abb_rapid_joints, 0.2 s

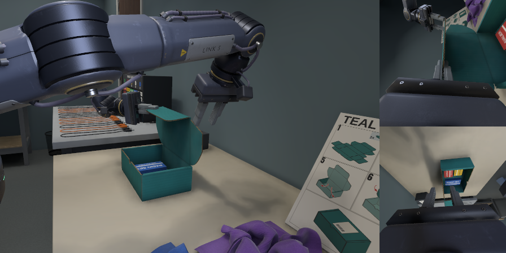R joints 20 63 64 39 -44 94 -75, 644 -180 230, -1 50 -87, -100 -1 1, 36. L joints -2 50 -18 97 109 76 -69, 603 77 216, 53 -84 6, 12 0 -99, 2. Torso joints 508. Base. Camera 321 -686 350, 47 85 -23, 88 -47 4
T_ROB_R: MoveAbsJ [20.2,63.0,63.6,38.9,-43.5,93.8,-75.2], vmax, fine, tool0;
T_ROB_R: g_MoveTo 36.2;
T_ROB_L: MoveAbsJ [-2.0,49.5,-17.6,97.2,108.5,76.3,-68.7], vmax, fine, tool0;
T_ROB_L: g_MoveTo 2.1;
Set_torso [508.4];
Set_base [0.0,0.0,0.0];

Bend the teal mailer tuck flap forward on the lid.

T_ROB_R: MoveAbsJ [20.3,63.1,63.5,39.0,-43.5,93.7,-75.2], vmax, fine, tool0;
T_ROB_L: MoveAbsJ [1.0,56.8,-16.3,92.5,110.6,85.8,-85.0], vmax, fine, tool0;
T_ROB_L: g_MoveTo 0.0;
Set_torso [509.4];
Set_base [-0.1,0.0,0.0];
